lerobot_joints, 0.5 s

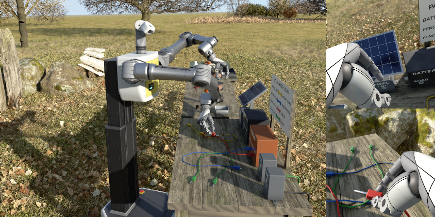R joints 92 8 -109 82 -94 102 40, 510 -33 118, 52 -25 -82, -44 -90 -1, 2, tips 16 37 133, 17 63 135, 7 48 69, -11 45 61. L joints 78 101 -64 130 -107 72 -88, 498 339 373, 13 -21 -97, -85 -53 0, 17, tips 15 -27 134, 16 -74 135, 7 -47 80, -11 -44 71. Torso joints 791. Base. Camera 873 -1774 812, -34 89 -29, 94 35 -2
{"right_j1.pos": 92.3, "right_j2.pos": 8.1, "right_j3.pos": -109.0, "right_j4.pos": 81.6, "right_j5.pos": -94.0, "right_j6.pos": 101.8, "right_j7.pos": 39.8, "right_grip.pos": 2, "right_thumb_x.pos": 16.5, "right_thumb_y.pos": 37.5, "right_thumb_z.pos": 133.4, "right_index_x.pos": 17.2, "right_index_y.pos": 62.8, "right_index_z.pos": 134.9, "right_middle_x.pos": 7.4, "right_middle_y.pos": 48.0, "right_middle_z.pos": 68.6, "right_ring_x.pos": -11.0, "right_ring_y.pos": 45.1, "right_ring_z.pos": 60.8, "left_j1.pos": 77.8, "left_j2.pos": 100.6, "left_j3.pos": -64.0, "left_j4.pos": 130.3, "left_j5.pos": -106.9, "left_j6.pos": 71.9, "left_j7.pos": -88.1, "left_grip.pos": 16, "left_thumb_x.pos": 14.7, "left_thumb_y.pos": -27.4, "left_thumb_z.pos": 134.4, "left_index_x.pos": 16.2, "left_index_y.pos": -74.0, "left_index_z.pos": 135.3, "left_middle_x.pos": 6.9, "left_middle_y.pos": -47.2, "left_middle_z.pos": 79.9, "left_ring_x.pos": -11.1, "left_ring_y.pos": -43.5, "left_ring_z.pos": 71.2, "t1.pos": 791.2, "forward.pos": 0.0, "left.pos": 0.0, "turn_left.pos": 0.0}

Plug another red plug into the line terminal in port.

{"right_j1.pos": 94.3, "right_j2.pos": 23.2, "right_j3.pos": -116.2, "right_j4.pos": 92.8, "right_j5.pos": -105.1, "right_j6.pos": 92.4, "right_j7.pos": 30.1, "right_grip.pos": 0, "right_thumb_x.pos": 20.4, "right_thumb_y.pos": 71.4, "right_thumb_z.pos": 117.3, "right_index_x.pos": 24.1, "right_index_y.pos": 28.9, "right_index_z.pos": 116.9, "right_middle_x.pos": 7.4, "right_middle_y.pos": 48.4, "right_middle_z.pos": 68.0, "right_ring_x.pos": -11.0, "right_ring_y.pos": 46.1, "right_ring_z.pos": 60.2, "left_j1.pos": 79.2, "left_j2.pos": 100.9, "left_j3.pos": -65.4, "left_j4.pos": 130.2, "left_j5.pos": -106.6, "left_j6.pos": 71.7, "left_j7.pos": -88.3, "left_grip.pos": 16, "left_thumb_x.pos": 14.8, "left_thumb_y.pos": -27.6, "left_thumb_z.pos": 134.6, "left_index_x.pos": 16.2, "left_index_y.pos": -73.9, "left_index_z.pos": 134.5, "left_middle_x.pos": 6.8, "left_middle_y.pos": -47.4, "left_middle_z.pos": 80.1, "left_ring_x.pos": -11.1, "left_ring_y.pos": -43.6, "left_ring_z.pos": 71.0, "t1.pos": 788.6, "forward.pos": 0.0, "left.pos": -0.2, "turn_left.pos": 0.0}
